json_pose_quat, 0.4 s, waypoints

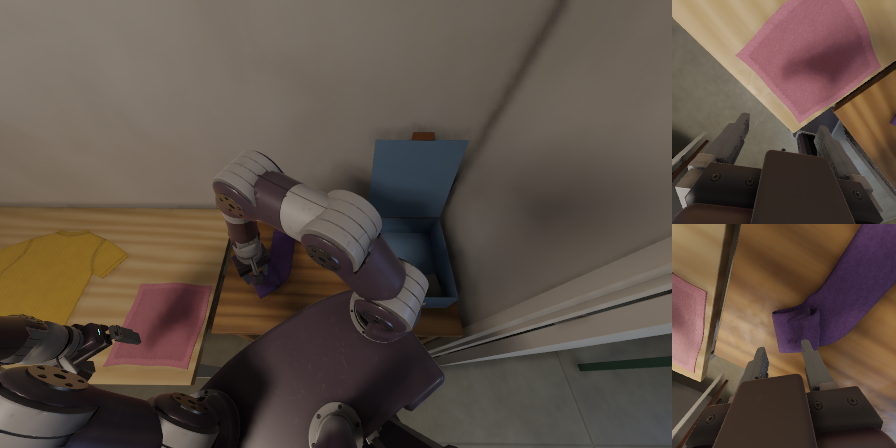R 389 16 89, -3 15 -99, 6 -99 -15, 48. L 348 379 182, 0 -1 -100, 7 -100 1, 94. Base. Head -33 58. Camera 0 -35 872, 44 -29 -85, -54 -84 0
{"right": {"position": [0.389, 0.016, 0.089], "rotation": [0.075, -0.997, -0.032, 0.010], "gripper": 0.048}, "left": {"position": [0.348, 0.379, 0.182], "rotation": [0.005, 0.999, 0.035, 0.000], "gripper": 0.094}, "base": [0.000, 0.000, 0.000], "head": [-0.575, 1.012]}

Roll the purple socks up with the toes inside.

{"right": {"position": [0.390, 0.034, 0.092], "rotation": [0.000, -0.999, -0.032, 0.003]}}
